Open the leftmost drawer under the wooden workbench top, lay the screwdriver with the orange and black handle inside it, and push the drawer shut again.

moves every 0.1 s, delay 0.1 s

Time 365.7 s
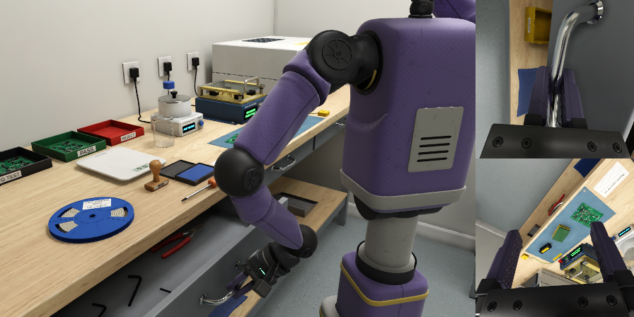C523 R554499494500600501402500479068e590481461 L496643406429570503437434541011e500565389

L505501500501500498526
L503500500500500499500
L502499500500499500500
L500498499
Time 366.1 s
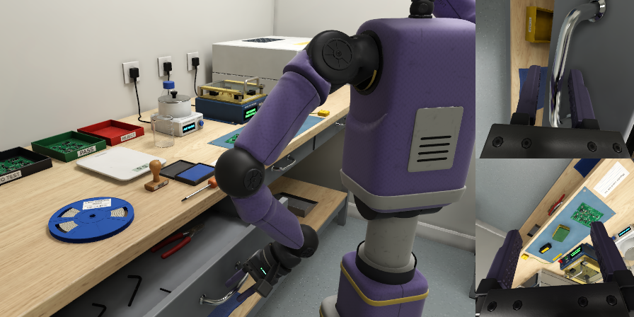C523 R555499494500600501402500479068e590481461 L497642406429570503437434541037e501566390

L502497498
L509490498
L517482500500501499500
L522476507498502494500
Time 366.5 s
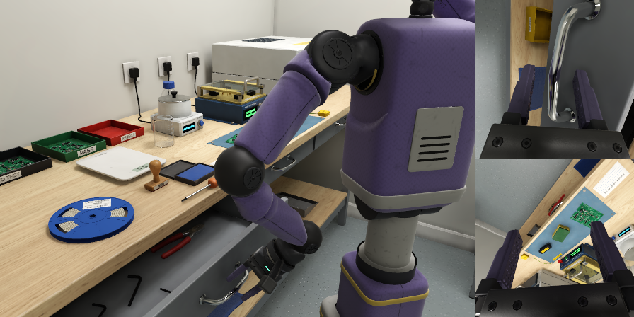C523 R554499494500600501402500479068e589481461 L501638406429571503436435541037e500564388

L522472515495502489500
L515470529494503486500
L507468542495503486506
L501468548497503487500
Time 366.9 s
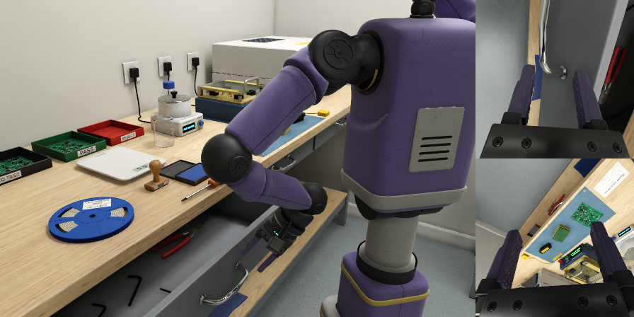C523 R554499494500600501402500479068e589481461 L507625419444583499427452548037e493559393

L496470550498504488513
L493471550498504489500e482485528
L490471550498503489507e485486527
L487472549499503490500e489488523
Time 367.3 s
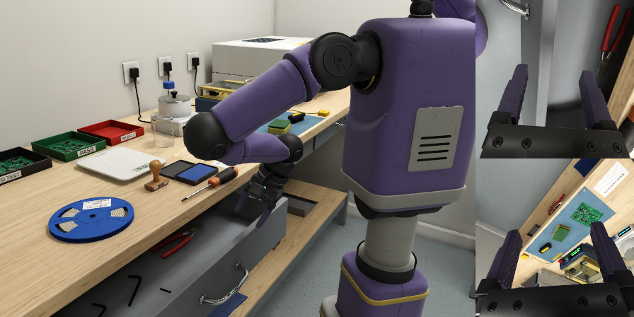C523 R554499494500600501402500479068e590481460 L504612441460592497422467553057e485553404

L484474549500503490504
L482476549500503489500
L481477548500504489500
L480478547501504488500
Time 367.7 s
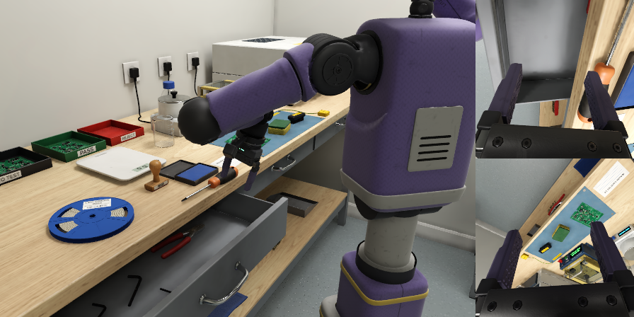C523 R554499494500600501402500479068e590481460 L495602463476597498420481557061e483551414

L480481544501504486500
L485489532502505486500
L492496519503504488500
L497499508502502494500
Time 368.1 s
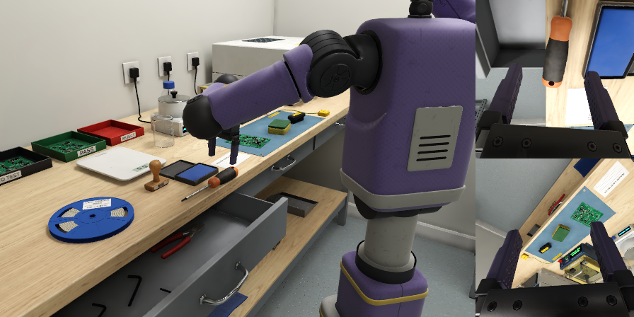C523 R554499494500600501402500479068e590481460 L488596479497600501422497562061e484552422

hold
L502501498500500500500
hold
L502502499500500500494
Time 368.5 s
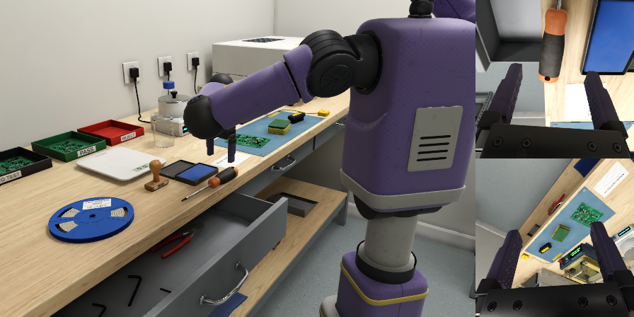C523 R554499494500600501402500479068e590481460 L488597479498600502422498563061e484552422

L505512502
L508523505500499500492
L507528504
L504529502500500501500
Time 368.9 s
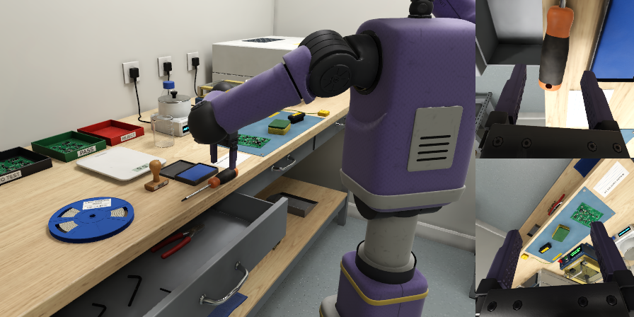C523 R554499494500600501402500479068e590481460 L490606481499600501422498562053e487557424

L502523500
L501515499
L501507499
hold
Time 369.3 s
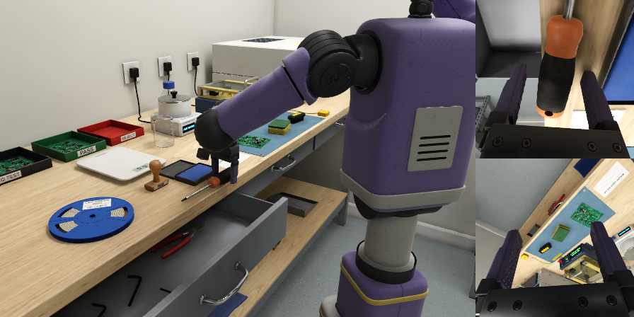C523 R554499494500600501402500479068e590481460 L490614481498600501422498562053e489560425

hold
L501499498500500500460
L501499498500500500460
L501499499500500500460
L501499499500500500460
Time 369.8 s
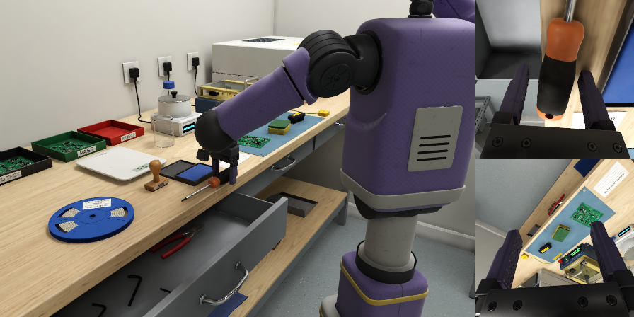C523 R554499494500600501402500479068e590481460 L490614481498600501422498562034e489560425

L501499499500500500466
hold
L501497499
L502490499
L502483499
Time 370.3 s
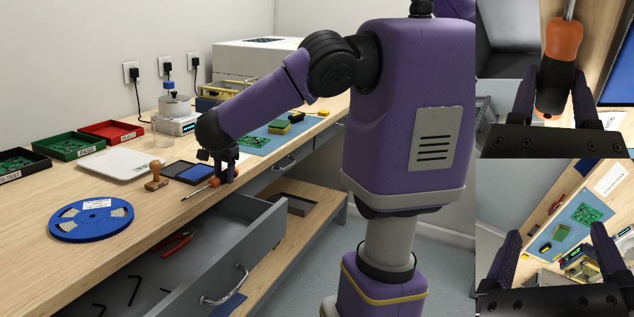C523 R554499494500600501402500479068e590481460 L490613481498600501422498562032e488559425

L501478499
L501476499
L501484499
L502494498
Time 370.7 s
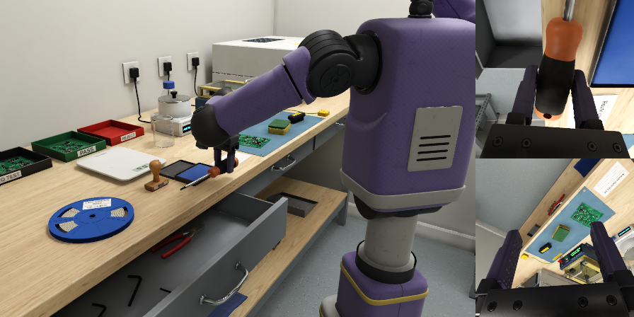C523 R554499494500600501402500479068e590481460 L490604481498600501422498562032e487556425

hold
L501499499
L502500497
L505506486499498500500
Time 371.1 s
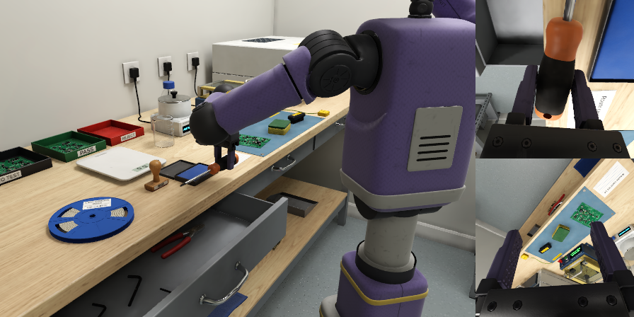C523 R554499494500600501402500479068e590481460 L490604481498600501422498562032e486556424

L509513473499496500500
L512519462499495500500
L513525457499496500500
L511532460499496499500
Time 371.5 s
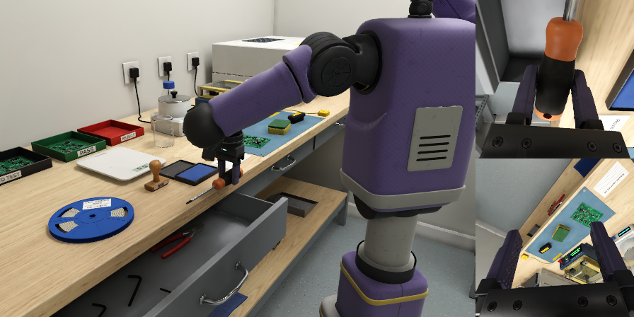C523 R554499494500600501402500479068e590481460 L495613466498600500418498557032e484553412

L509538468500496499500
L505542482
L503545494
L501546499
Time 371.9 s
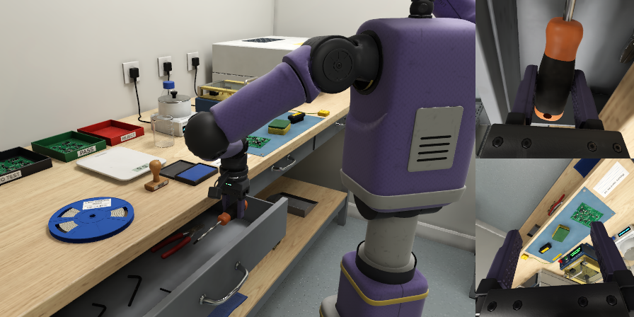C523 R554499494500600501402500479068e590481461 L497632457500600500416500554032e488559408

L501544500500500500500
L501536500
L501526500
L501517500
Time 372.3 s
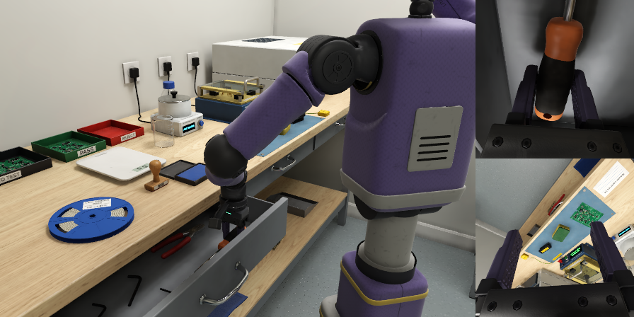C523 R554499494500600501402500479068e590481460 L497649457500600500416500554032e496569411

L501510500
hold
L501500499500500500517
hold
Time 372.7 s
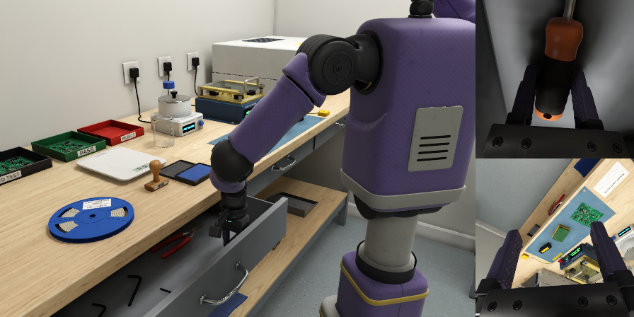C523 R554499494500600501402500479068e590481460 L497652457500600500416500554032e497570413

hold
hold
L501497500
L501486500
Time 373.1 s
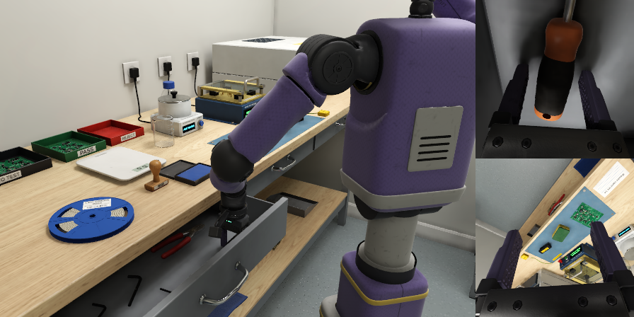C523 R554499494500600501402500479068e590481460 L497652457500600500416500554049e497570413

L501472499
L502459498
L502450499500500501497
L502447499499500501500
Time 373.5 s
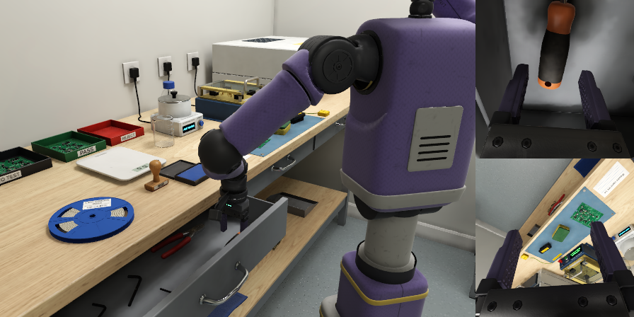C523 R554499494500600501402500479068e590481460 L497635458499600500416499554047e490561408

L504450495498500503478
L517464483497499509500
L531481470497499515478
L534498463500499517500
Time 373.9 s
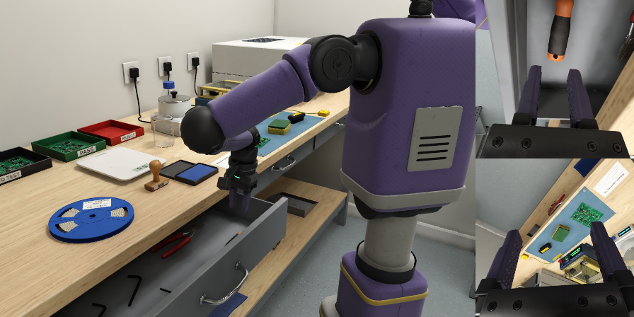C523 R554499494500600501402500479068e590481460 L504619451486599497416490554011e486554406

L531513462503499516489
L522527464506499515500
L513537469508499514500
L504544477509500514500
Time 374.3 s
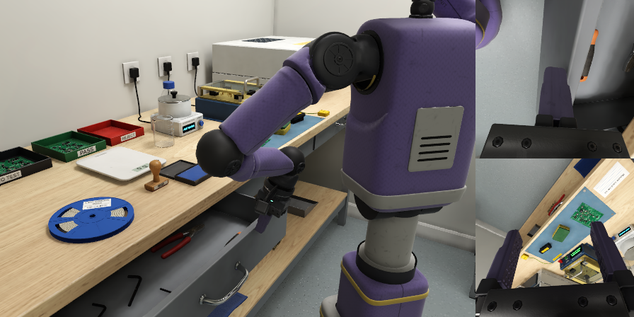C523 R554499494500600501402500479068e589481461 L513630435463593505421466551000e495564397

L498545484510501514500
L496534491510502511500
L496521497508501507500
L498510500504500504500
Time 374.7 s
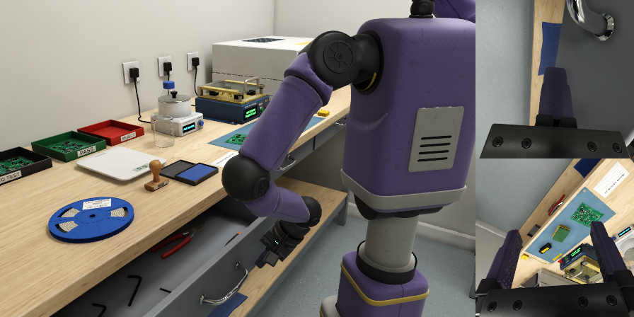C523 R554499494500600501402500479068e589481461 L511646431448584518429446545000e504571394

hold
hold
hold
hold
L494499503500501500500
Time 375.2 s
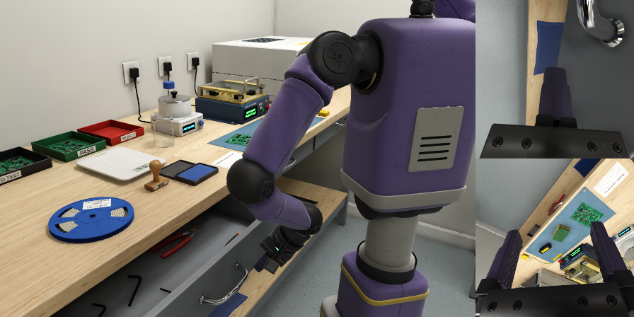C523 R554499494500600501402500479068e589481461 L511647431447583518429445545000e505572394

L488499507
L482499510502500502500
L478500514503500505500
L467500521505500509500
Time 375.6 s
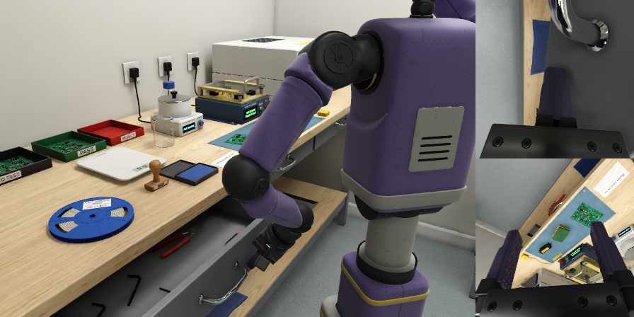C523 R555499494500600501402500479068e589481461 L504647435445581521432442545000e503571396

L460500525507500510500
L458500527508500511500
L459500526507500512500
L461500525507500511500
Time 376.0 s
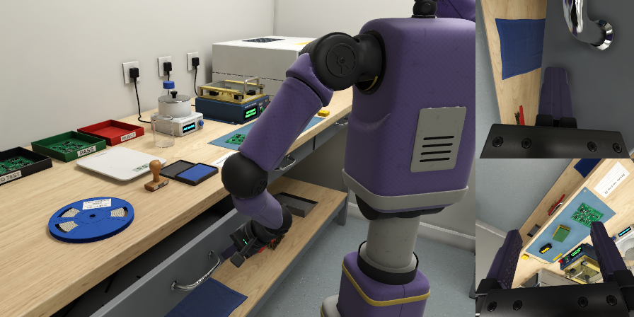C523 R555499494500600501402500479068e589482461 L487648447433568529443427538000e502572401

L462499524507499510500
L464499522506500509500
L467499520504500506500
L476499515502500503500
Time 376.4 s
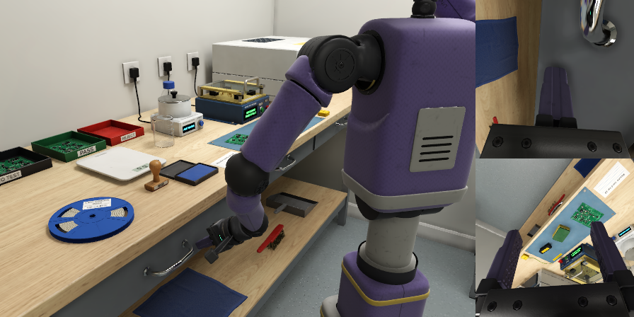C523 R555499494500600501402500479068e589481461 L471648457425557534452418531000e503575410

L485499509
L492499505
L495498503
hold
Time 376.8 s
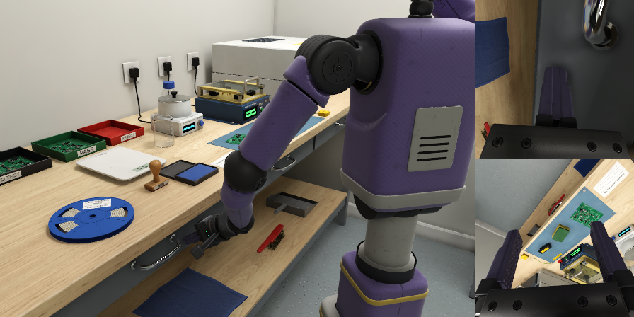C523 R554499494500600501402500479068e589481460 L466648460425556534453417531000e503575412

L498498501
hold
hold
L506496497500500500500
L514494493500500500510
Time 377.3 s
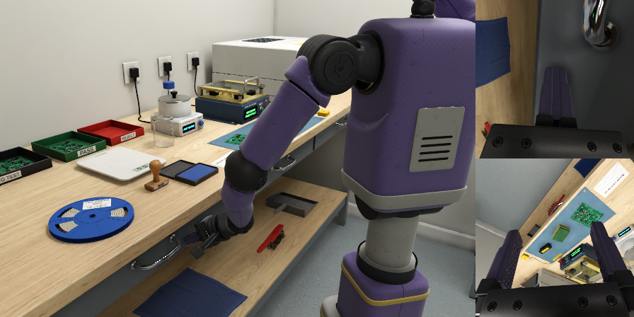C523 R554499494500600501402500479068e589481461 L466648460425556534453418531000e503575412

L523491487
L529487483500500500540
L531486483500500500535
L530487484500500501540
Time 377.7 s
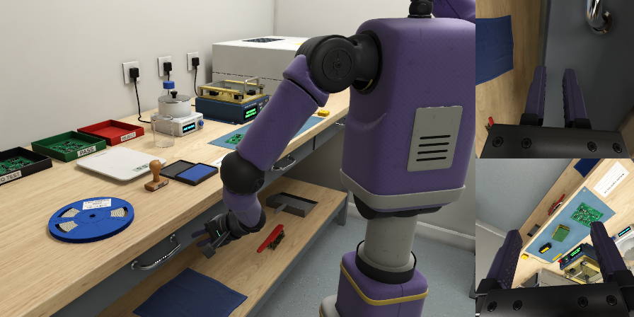C523 R554499494500600501402500479068e590481460 L476643455425557534452418531030e502573404

L524490487500500500530
L517493491
L510496495
hold
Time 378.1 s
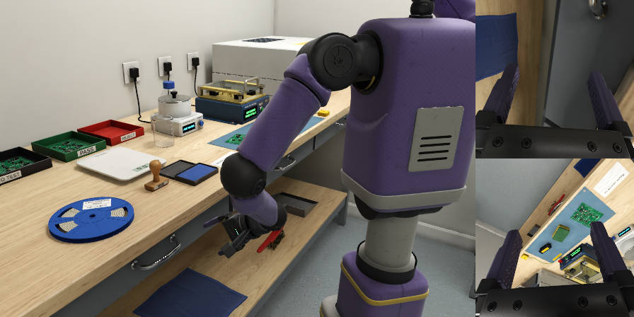C523 R554499494500600501402500479068e589481461 L485640450425557534452418531068e502572400

hold
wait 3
L502500500
hold
hold
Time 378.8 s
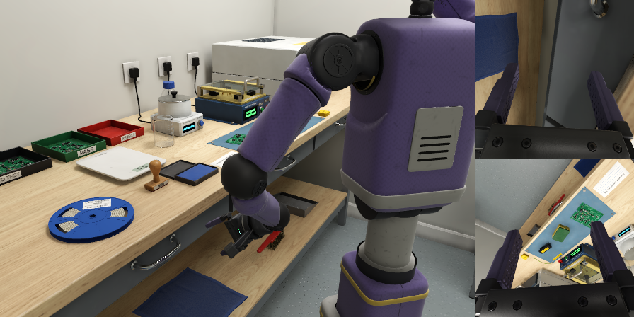C523 R554499494500600501402500479068e589481461 L485640450425557534452418531068e503572400

L501499499
hold
hold
hold
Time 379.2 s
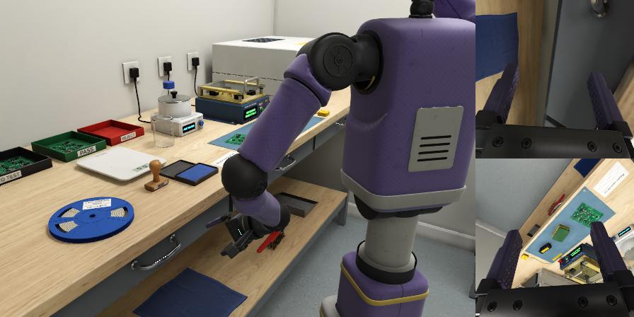C523 R554499494500600501402500479068e589481461 L485640450425557534452418531068e503572400

hold
hold
hold
hold
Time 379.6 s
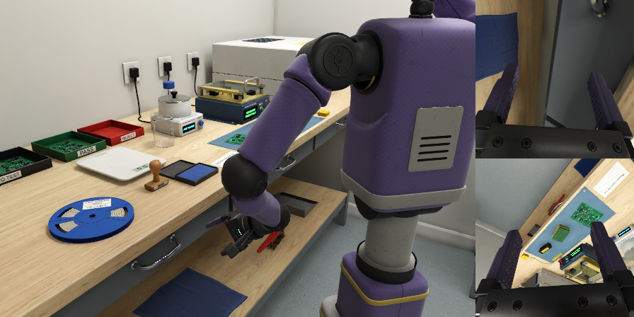C523 R554499494500600501402500479068e589481461 L485640450425557534452418531068e503572400

done
